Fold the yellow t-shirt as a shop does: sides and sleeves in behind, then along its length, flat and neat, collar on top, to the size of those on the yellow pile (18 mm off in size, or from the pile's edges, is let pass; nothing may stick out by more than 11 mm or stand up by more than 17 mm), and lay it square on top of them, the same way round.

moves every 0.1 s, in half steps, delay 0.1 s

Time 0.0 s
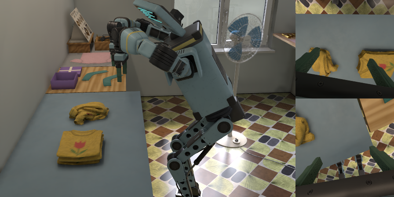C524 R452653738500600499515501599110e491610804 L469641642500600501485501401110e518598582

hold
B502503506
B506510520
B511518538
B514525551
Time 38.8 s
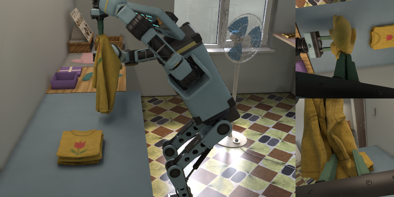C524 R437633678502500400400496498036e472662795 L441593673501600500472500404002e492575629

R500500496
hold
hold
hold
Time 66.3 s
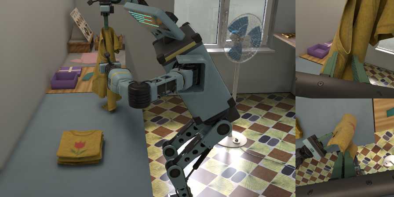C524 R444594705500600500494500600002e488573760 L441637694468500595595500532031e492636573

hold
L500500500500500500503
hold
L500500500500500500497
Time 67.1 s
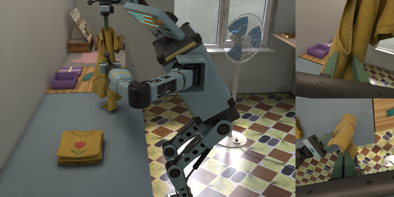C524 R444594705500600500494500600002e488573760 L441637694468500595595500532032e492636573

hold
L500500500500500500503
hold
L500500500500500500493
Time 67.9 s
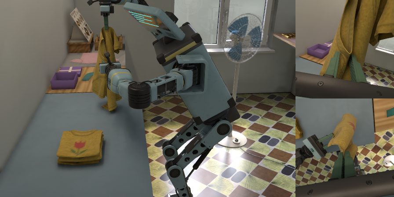C524 R444594705500600500494500600002e488573760 L441637694468500595595500532024e492637573

L498516502
L498518502500500500497
L498518502
L496518502
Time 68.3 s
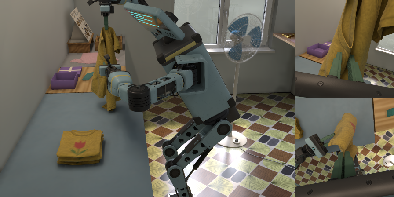C524 R444594705500600500494500600002e488573760 L441640695468500595595500532015e492640573

L496520502
L496518500
L498516500
L498514500
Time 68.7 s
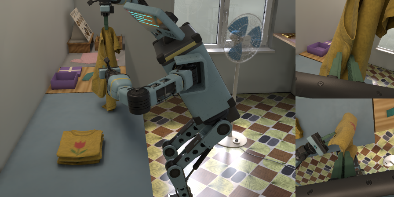C524 R444594705500600500494500600002e488573760 L440645695468500595595500532015e492644574

L498510500
L498506500
hold
hold
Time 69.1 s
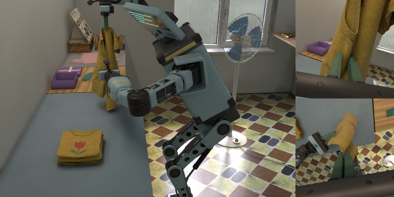C524 R444594705500600500494500600002e488573760 L440647695468500595595500532015e492646574

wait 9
L498502500
L498504500500498500500
L498510502500496500500
L496514502500494500500
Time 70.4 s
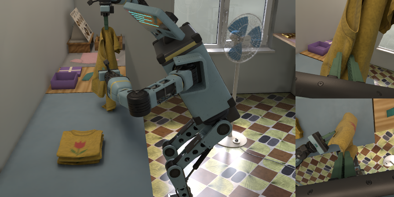C524 R444594705500600500494500600002e488573760 L439647695467500595595500533015e492647574

L496516504500494500500
L494518504500492500500
L494520504500492500500
L494518502500492502500
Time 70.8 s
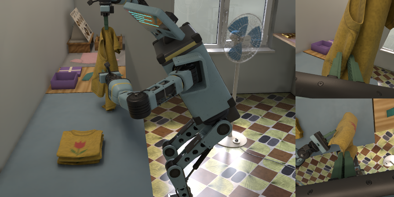C524 R444594705500600500494500600002e488573760 L438652696462500592592500538015e492649575

L496516502500492500500
L496514502500494500500
L496512502500496500500
hold
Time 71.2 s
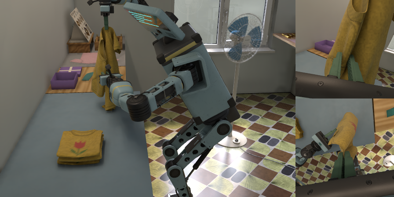C524 R444594705500600500494500600002e488573760 L437655696458500591591500542015e491653576

L500502500
hold
hold
hold
hold
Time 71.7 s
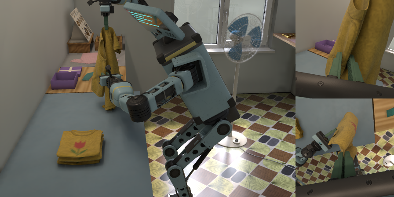C524 R444594705500600500494500600002e488573760 L437656696457500590590500543015e492654576

hold
hold
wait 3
L498500502500500500495
L498500504500500500493
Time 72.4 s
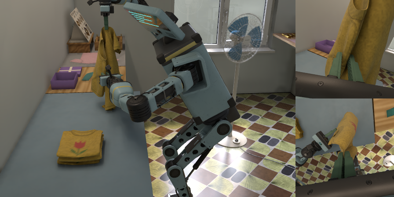C524 R444594705500600500494500600002e488573760 L437656696457500590590500543015e492654576

L498500504
L498500504500500500497
hold
L500500500500500500505
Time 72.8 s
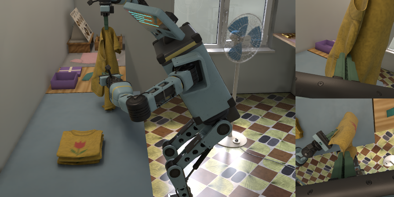C524 R444594705500600500494500600002e488573760 L436656697457500590590500543002e491654577

L500500500500500500495
hold
L500500500
hold
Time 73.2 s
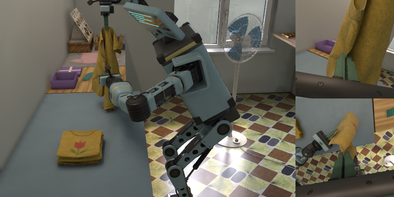C524 R444594705500600500494500600002e488573760 L436656697457500590590500543002e491654577

hold
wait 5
R500500500500498500500 L500500496498500500500
R500500502500494500500 L502500494496502500500
R500500504500488500500 L504498488492506498500
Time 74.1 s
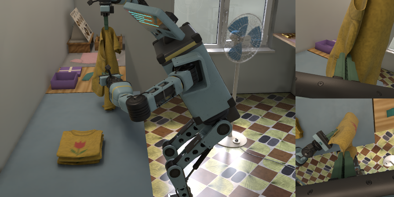C524 R444594705500600500493500600002e488573760 L436656697457500590590500543002e491653577

R500500506500482500500 L506496482490508496500
R500500506500478500500 L507494476488510494500
R500500508500476500500 L509492474486512494500
R500500508502474500500 L507490474484512494500
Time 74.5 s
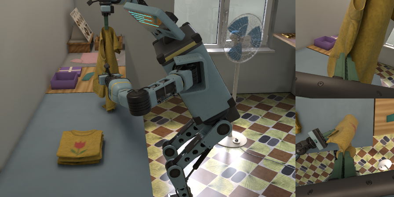C524 R444594706500600499481501598002e487573762 L438655693462507592593501538002e492644574

R500500508502474500500 L507488474484512494500
R500500508500474500500 L507488474484512494500
R498498510500474500500 L509486474484512494500
R498498510500474500500 L509484474484512494500e516426500
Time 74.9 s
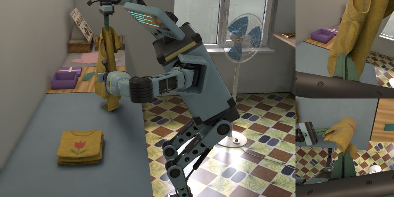C524 R444594708500600500464500593002e486574763 L439652688470517594595501530002e495628571

R500500510500474500500 L509484474484512494500e516428504
R500500510500474500500 L509482476482510496500e516436506
R500500510500474500500 L509482476480508496500
R502500510500474500500 L509478474478506497500
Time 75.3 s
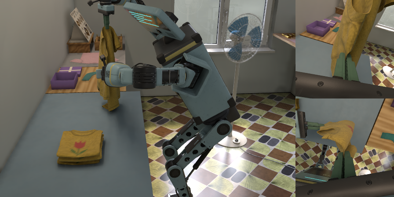C524 R444594710500600500445500583002e485575765 L442648682480531593598500521002e498614571

R502500512500474500500 L509476474478506497500e520446509
R504500512500474500500 L509472474476506497500e520458506
R504500510502474500500e504498510 L509470474476506497500e520464506
R504500512502474500500e506496510 L509468474478506497500e518466506
